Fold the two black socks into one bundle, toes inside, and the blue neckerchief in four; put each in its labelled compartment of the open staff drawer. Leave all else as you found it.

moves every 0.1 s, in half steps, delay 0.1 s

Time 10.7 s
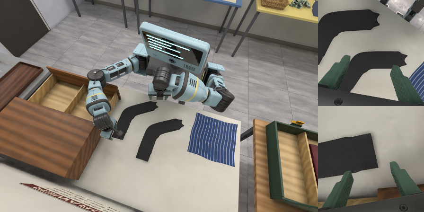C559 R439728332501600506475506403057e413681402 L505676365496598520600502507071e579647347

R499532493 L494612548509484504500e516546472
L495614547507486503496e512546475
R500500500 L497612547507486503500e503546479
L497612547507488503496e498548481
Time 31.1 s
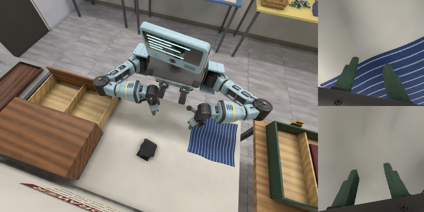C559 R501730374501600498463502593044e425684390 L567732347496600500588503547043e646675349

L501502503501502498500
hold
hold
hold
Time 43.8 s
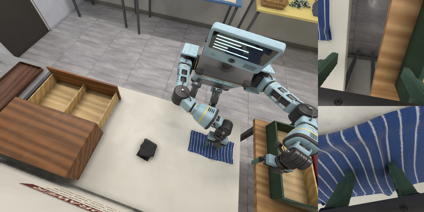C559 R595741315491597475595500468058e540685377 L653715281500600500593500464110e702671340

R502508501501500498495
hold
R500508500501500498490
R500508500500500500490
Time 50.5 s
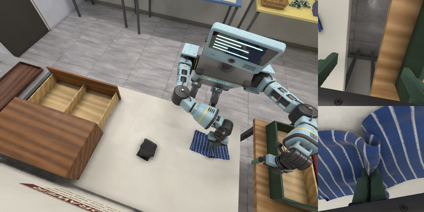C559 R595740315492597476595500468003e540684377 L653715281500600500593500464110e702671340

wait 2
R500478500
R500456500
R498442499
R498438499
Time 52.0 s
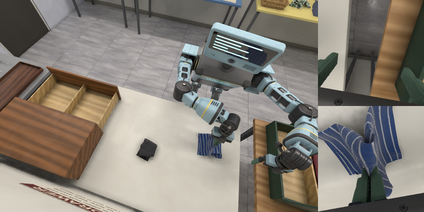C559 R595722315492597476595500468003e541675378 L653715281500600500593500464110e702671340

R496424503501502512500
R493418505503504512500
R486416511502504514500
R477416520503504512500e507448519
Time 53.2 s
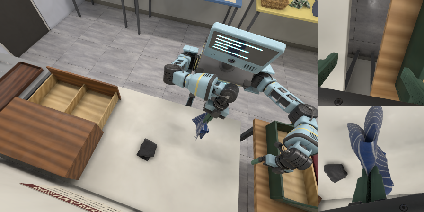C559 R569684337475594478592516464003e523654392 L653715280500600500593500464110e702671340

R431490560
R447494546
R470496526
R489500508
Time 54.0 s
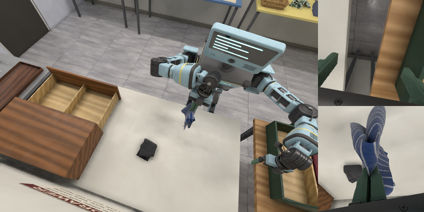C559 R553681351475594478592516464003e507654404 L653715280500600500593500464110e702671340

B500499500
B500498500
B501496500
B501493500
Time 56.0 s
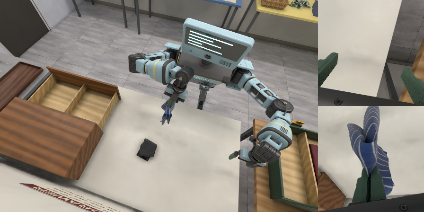C559 R521681357475594478592516464003e474654410 L620715288500600500593500464110e669671347

B504465501
B504464501
B504463501
B504462501
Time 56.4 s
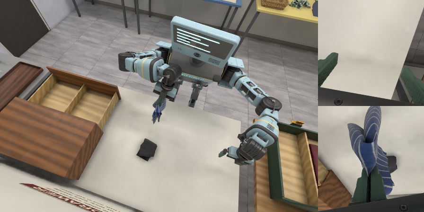C559 R506681360475594478592516464003e459654413 L606715291500600500593500464110e655671351

B504462501
B504461501
B504461501
B505460501
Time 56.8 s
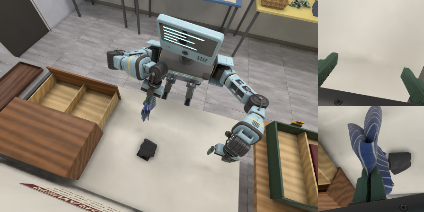C559 R490681363475594478592516465003e443654416 L590715294500600500594500465110e639671354

B505459501
B504459501
B504459501
B505460501
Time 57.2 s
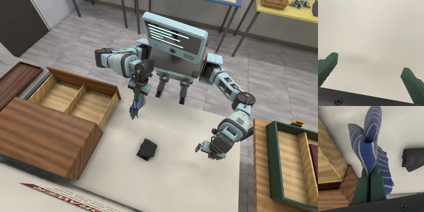C559 R473682367475594478592516465003e426654419 L573715298500600500594500465110e622671358

B505459501
B504459501
B504459501
B504460501
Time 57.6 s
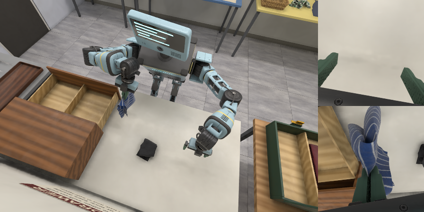C559 R456682370475594478592516465003e409654423 L557715302500600500594500465110e605671362

B505460501
B505461501
B504462500
B504463500
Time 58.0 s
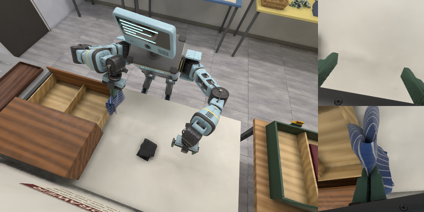C559 R439681373475594478592516466003e392654425 L540715305500600500594500466110e588671365

R502498501499500502500 B504463501
B504464501
B504465501
B504466501
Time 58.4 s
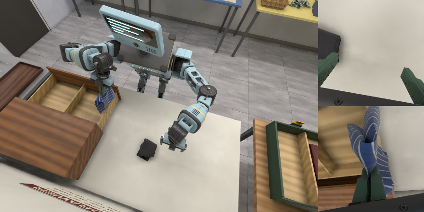C559 R424681376475594478592517466003e376654428 L525715308500600500594500466110e572671369

R500500500 B504468501
B503469501
B503470501
B503471501
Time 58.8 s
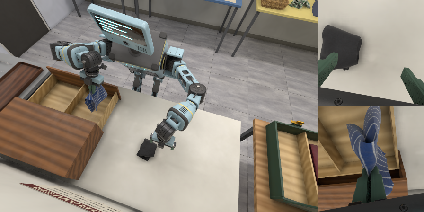C559 R410681378475594478593517466003e362654431 L511715311500600500594500466110e559671372

B503473500
B503475500
B503477500
B502478501
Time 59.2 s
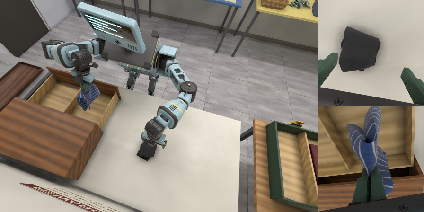C559 R398681381475594477593517466003e351654433 L499715313500600500594500466110e547671374

B502480501
B502481501
B502483500
B502485500
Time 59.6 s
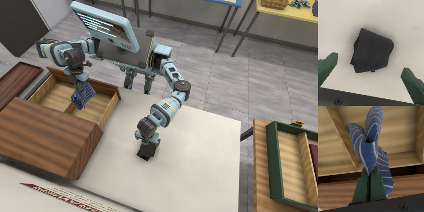C559 R390681382475594477593517466003e342654434 L491715315500600500594500466110e539671376

B501488500
B501490500
B501492500
B501493501
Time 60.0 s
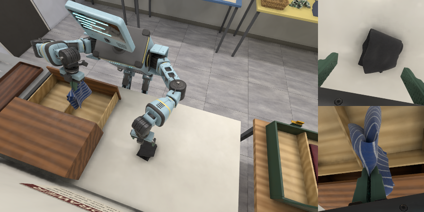C559 R384681383475594477593517466003e336654435 L486715316500600500594500466110e533671377

B500495501
hold
hold
hold
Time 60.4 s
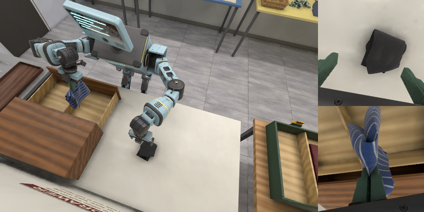C559 R382681384475594477593517466003e334654436 L484715317500600500594500467110e531671378

hold
hold
hold
hold
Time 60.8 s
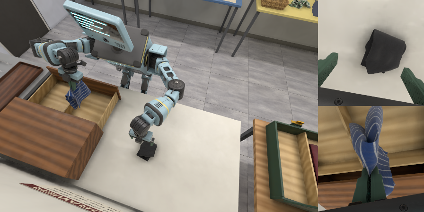C559 R382681384475594477593517466003e335654436 L484715317500600500594500466110e531671377

hold
hold
hold
hold
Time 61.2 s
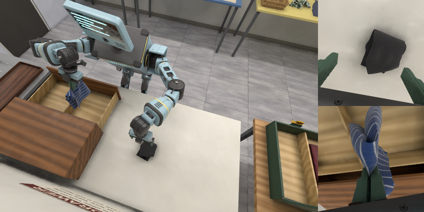C559 R382681384475594477593517466003e335654436 L484715317500600500594500467110e531671377

hold
hold
hold
hold
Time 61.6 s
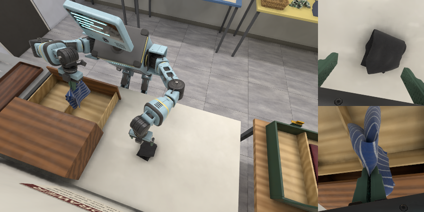C559 R382681384475594477593517466003e335654436 L484715317500600500594500467110e531671378

hold
hold
hold
hold
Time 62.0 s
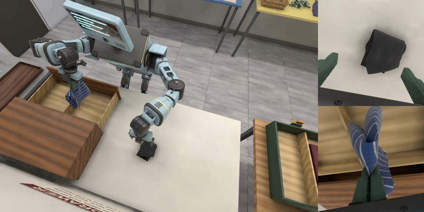C559 R382681384475594477593517466003e335654436 L484715317500600500594500467110e531671378

hold
hold
hold
hold
hold
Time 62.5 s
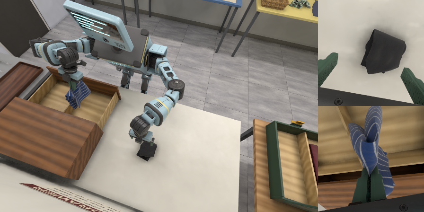C559 R382681384475594477593517466003e335654436 L484715317500600500594500467110e531671378

hold
L517524493500504500500
L534548485500508500500
L543564481500510500500
L537568482500512500500
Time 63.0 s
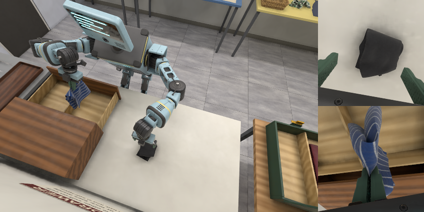C559 R382681384475594477593517466003e334654436 L489722315500600500593500463110e533674378

L523570489
L509568495
L501564498
L500558500
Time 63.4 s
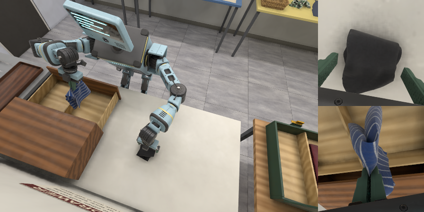C559 R382681384475594477593517466003e335654436 L493736313500600500591500459110e536681377

L500538500
L500518500500500500478
L496504498
L495502496500500500460
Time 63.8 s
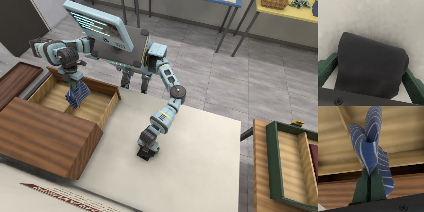C559 R383681384475594477593517466003e335654436 L493743313500600500591500459099e536685377

L495502496
L497502496500500500490
L495502496500500500490
L495502493499500502490
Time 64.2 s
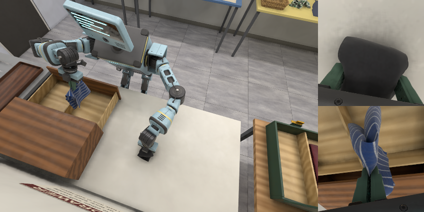C559 R383681384475594477593517466003e335654436 L493743312501600500591500459068e535685377

L496502494499500502490
L496502494500500500490
L496502494500500500490
L496502494500502500490
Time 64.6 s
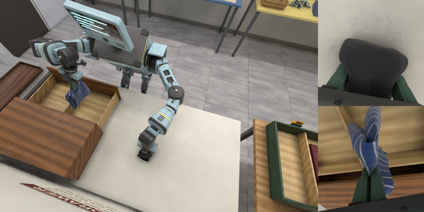C559 R383681384475594477593517466003e335654436 L492743311501600500591500459055e533685376

L498502495499502502490
L499502497499500502490
L500502500500500500490
L500502500500500500490
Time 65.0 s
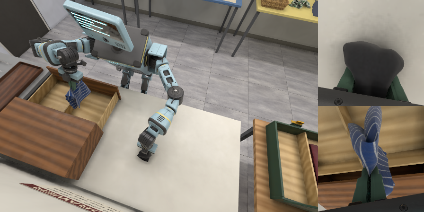C559 R383681384475594477593517466003e335654436 L492743310500600500591500459032e532685376

L500502500500500500490
L500502500500500500490
L500502500500500500490
L500502500500500500490
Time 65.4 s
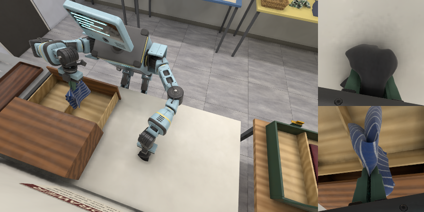C559 R382681384475594477593517466003e335654436 L492743310500600500591500459022e532685376

L500502500500500500490
L500502500500500500490
L500502500500500500490
hold
L493484505
L480456515
R496516505500500496500 L466428524500498500500e498462504
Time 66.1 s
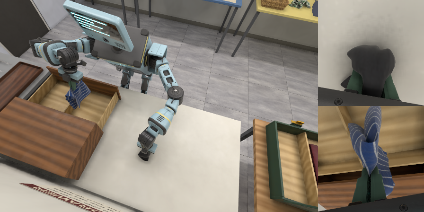C559 R382681384475594477593517466003e335654436 L491742311500600500591500459020e532684376

R487544509498498486500 L458410531e494452504
R476568513497496479500 L448408539502498501500e488452503
R470576517498494477500 L433414548502498501500
R462572519497494474500 L419430557500498500500
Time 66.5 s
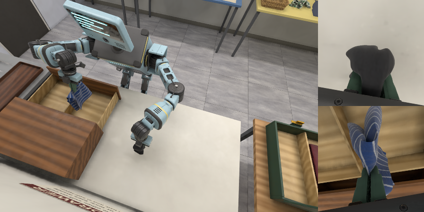C559 R380690385484596476594508468003e327661439 L482725317500600500592500460020e531675377

R450566520497494474500 L405446568500496500500
R441558521497494474500 L395460576
R439550520497494474500 L391466579502496501500
R437544521497496474500e452544590 L391472579502496501500e442474496
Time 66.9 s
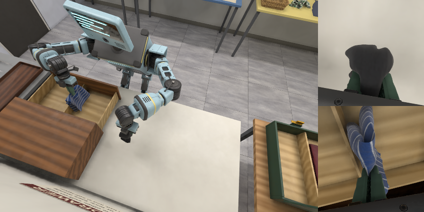C559 R370704389503596474596489473003e313675453 L462712331500600500592500462020e524669376

R434538522497496474500 L388474581500496500500e434472499
R431534523498494477500 L388480581500496500500e428472503
R431532523499496479500 L389486580500496500500
R432530521501498485500 L390492580502496501500
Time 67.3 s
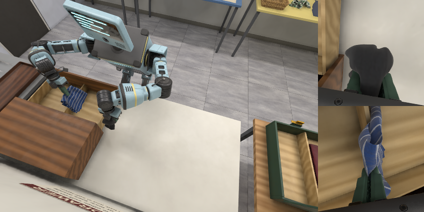C559 R356713394523593472593471477003e304684472 L438707348500600500594500465020e510663376

R433530523503498490500 L388494581502496501500
R434534522506500496500 L386498580
R436536522510502503500 L389500580500496500500e400486527
R439538522513502511500 L398518573
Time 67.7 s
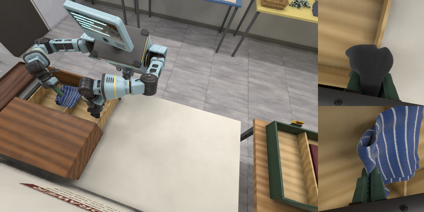C559 R342719398531592474590463477003e302688484 L414705366500600500594500467020e490661378

R442538519515502519500 L414544563
R447540517519502525500 L441574540501498503500
R450538516522502528500 L472592517
R455534516518504531500 L493596505500498500500
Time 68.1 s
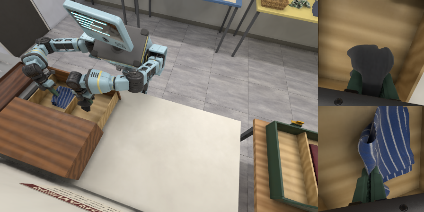C559 R329728403519597485593477472003e302689485 L396714379500600500595500469020e473663383

R460530514514502531500 L500590500
R471520510507500521500 L500572500
L500552500
R497502501501502503500 L501528498
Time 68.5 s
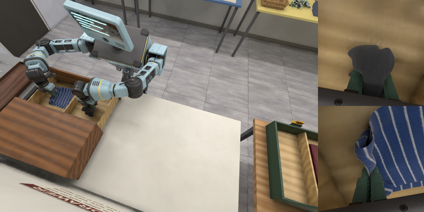C559 R321734405500600494595499470003e302690482 L395733380500600500595500469020e472673381

L501512498
hold
hold
hold
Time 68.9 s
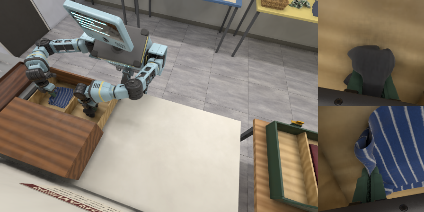C559 R320734405498600495595500469003e302690482 L395737380500600500595500469020e472675380

R500502500500500500510 L500498500
R497502501 L500496500500500500510
R494502504500498500520 L500496500500500500521
R490500502 L500496500
R488498503500500500500 L500494500500500500520
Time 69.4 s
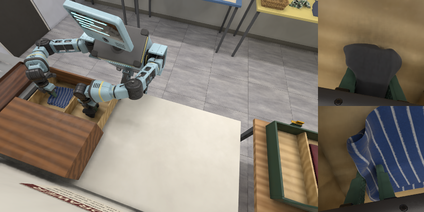C559 R320734406498600495595500470025e302690483 L395737380500600500595500469041e472675380

R480498506 L500494500
R473494509500500500504 L500496500500500500526
R479468507e499486506 L500496500
R492440503500500500507e501478498 L500494500500498500525e500490504
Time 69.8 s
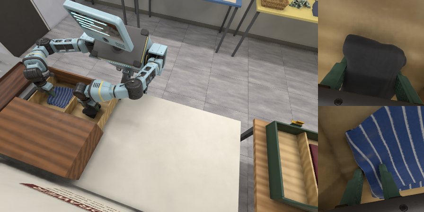C559 R316734407498600495595500470028e302690485 L395736380500600500595500469075e472674380

R504424500 L502494501
R512420499503500499517 L500490500500500500506
R523418502 L500470500
R537420507505500498523 L500444500
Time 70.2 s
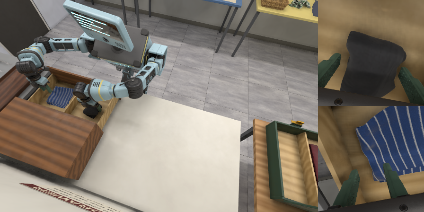C559 R315719407498600495595500470049e302685483 L395734380500600500595500470101e472673381

R545432513508500497500 L502422501
R547446514511500496526e509468478 L502412501500500500504
R549452514511500496500e509458482 L505406507
R549454514511500496524e510462480 L514406518500500500503
